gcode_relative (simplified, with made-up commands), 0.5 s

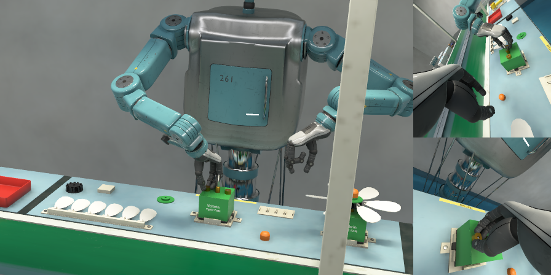R 372 -36 100, 0 0 -100, -82 57 0, 11, tips 15 34 124, 24 60 125, 6 60 124. L 407 232 203, 1 0 -100, -47 88 0, 16, tips 15 -25 124, 16 -68 125, 7 -44 74. Base. Camera 2046 339 810, -93 -21 -31, -24 97 5

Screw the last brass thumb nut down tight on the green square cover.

T1 G91 G1 X-0.8 Y-0.6 Z1.0 A0.0 B0.0 C22.2 S15.7
T1 M100 (thumb) -2.3 -18.4 5.5
T1 M100 (index) 1.2 8.2 2.1
T1 M100 (middle) 0.3 8.5 2.7
T2 G91 G1 X0.0 Y0.0 Z0.0 A0.0 B0.0 C0.0 S15.0
